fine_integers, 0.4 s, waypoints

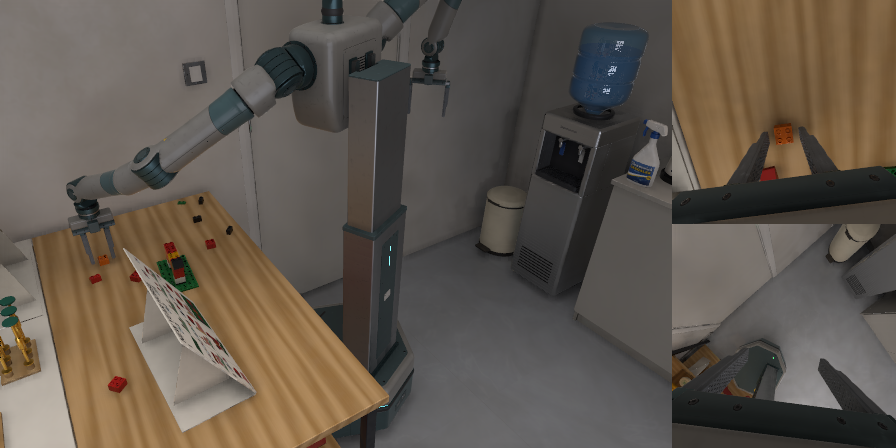R -42 -538 326, 0 0 -100, -95 -31 0, 128. L 609 578 25, 0 0 -100, -42 -91 0, 54. Base. Camera -821 1315 1030, 46 -71 -53, -84 -55 0
-4213,-53760,32615,-25376,18466,-33,12800,60941,57809,2501,30671,-6799,-73,5436,0,0,0

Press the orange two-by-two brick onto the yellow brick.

-4181,-53769,32614,-25434,18432,86,12800,60911,57867,2007,30712,-6890,-5,5436,-36,12,1
